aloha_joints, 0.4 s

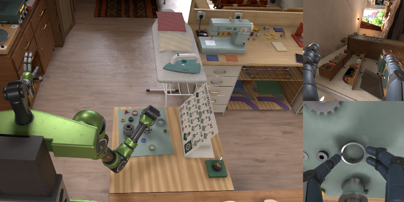R joints 37 16 104 32 -94 136, 516 -472 788, 0 0 -100, -95 -30 0, 49, tips 0 -34 145, 12 32 147, -12 32 147. L joints 0 18 138 0 -87 0, 642 220 1175, 95 0 32, 32 0 -95, 126, tips 0 75 145, 12 -74 147, -12 -74 147. Torso joints 476. Base. Camera -622 -440 2203, 70 -3 -71, 3 -100 7
[0.001, 0.316, 2.410, 0.002, -1.525, 0.000, 1.00, 0.000, 0.075, 0.145, 0.012, -0.074, 0.147, -0.012, -0.074, 0.147, 0.639, 0.288, 1.822, 0.551, -1.638, 2.368, 0.39, 0.000, -0.034, 0.145, 0.012, 0.032, 0.147, -0.012, 0.032, 0.147, 0.476, 0.000, 0.000, 0.000]

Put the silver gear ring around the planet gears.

[0.001, 0.317, 2.410, 0.002, -1.526, 0.000, 1.00, 0.000, 0.075, 0.145, 0.012, -0.074, 0.147, -0.012, -0.074, 0.147, 0.639, 0.285, 1.820, 0.551, -1.633, 2.365, 0.32, 0.000, -0.029, 0.145, 0.012, 0.027, 0.147, -0.012, 0.027, 0.147, 0.476, 0.000, 0.000, 0.000]
